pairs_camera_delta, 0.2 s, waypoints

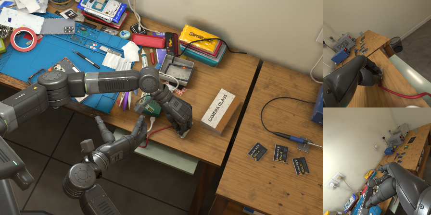R -111 35 1446, -8 -70 71, 99 2 13, 96, tips 15 -12 123, 21 106 124, 4 106 125, -13 107 122, -28 104 102. L 61 77 1835, 10 62 78, -86 -34 37, 0, tips 14 -45 123, 22 -55 126, 4 -50 125, -12 -47 122, -28 -49 109. Camera 1685, 5 -45 -89

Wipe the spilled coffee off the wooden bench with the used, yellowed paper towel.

R: position x=+0 y=-1 z=+0 rotation rx=+0.1 ry=+0.0 rz=+0.0 | L: position x=+0 y=+0 z=+0 rotation rx=+0.6 ry=-0.1 rz=-0.3 thumb thumb_x=+1 thumb_y=-6 thumb_z=-2 index index_x=-2 index_y=+8 index_z=-3 middle middle_x=+0 middle_y=+1 middle_z=+0 ring ring_x=+0 ring_y=-1 ring_z=+0 little little_x=+0 little_y=+0 little_z=+0
